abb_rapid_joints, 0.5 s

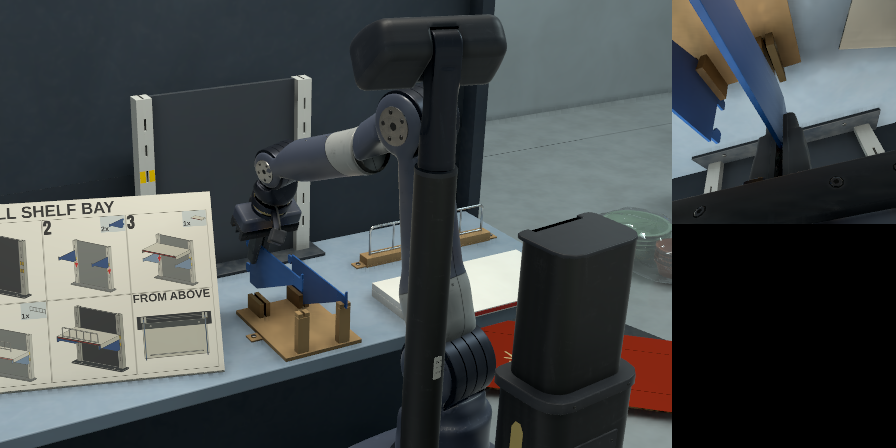R joints -7 19 93 -7 45 16, 541 38 119, 42 -4 -91, 10 100 0, 3. Torso joints 321. Camera -985 972 923, 75 -54 -38, -58 -81 2
MoveAbsJ [-6.8,18.6,92.7,-7.1,44.5,16.5], vmax, fine, tool0;
g_MoveTo 2.8;
Set_torso [321.4];

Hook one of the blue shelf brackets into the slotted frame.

MoveAbsJ [-5.6,30.8,66.6,-5.9,57.4,13.3], vmax, fine, tool0;
g_MoveTo 0.0;
